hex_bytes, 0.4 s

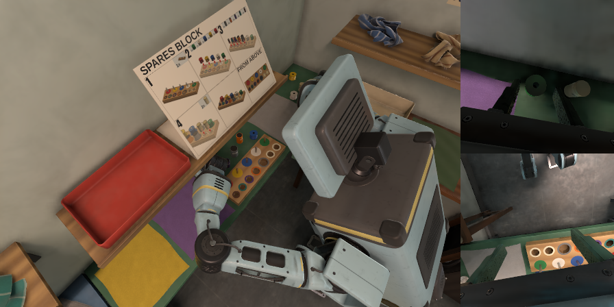R 231 791 532, 0 100 0, -57 0 -82, 110. L -195 923 520, -47 79 39, 63 -1 77, 56. Base. Camera 969, -5 84 54, 100 6 0

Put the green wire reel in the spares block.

8008008008008008000007E17E390C7FC7C27F983E800800800
